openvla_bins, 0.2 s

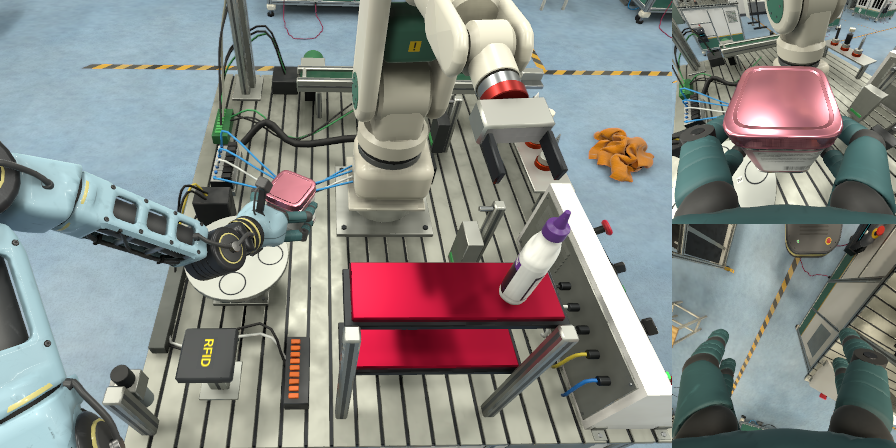R 361 438 334, -3 63 78, -50 -68 53, 112, tips 19 -66 131, 19 66 131, -19 66 131, -19 -66 131. L -84 -31 804, 40 -33 85, 89 38 -27, 66, tips 19 40 131, 19 -42 131, -19 -42 131, -19 40 131. Camera 922, 3 -63 -78

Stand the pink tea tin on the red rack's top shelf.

128 128 128 128 128 128 255 128 128 128 128 128 128 128 128 128 128 128 128 155 124 101 127 147 151 116 128 128 128 128 128 128 128 128 128 128 128 128
